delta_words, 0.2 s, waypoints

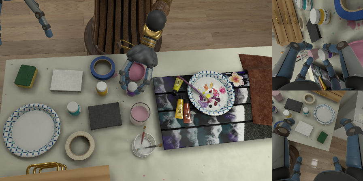R -340 677 492, 9 83 -55, -93 26 25, 195, tips 0 -110 179, 109 0 179, 0 109 179, -109 0 179. L 65 849 361, -28 58 -76, -52 57 63, 57, tips 0 39 179, 38 0 179, 0 -38 179, -39 -1 180. Camera 922, 9 92 38, 100 -10 0

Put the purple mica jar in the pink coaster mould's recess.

R right 0 L right 0 close 4t500498498i496500497m500504497r507501496
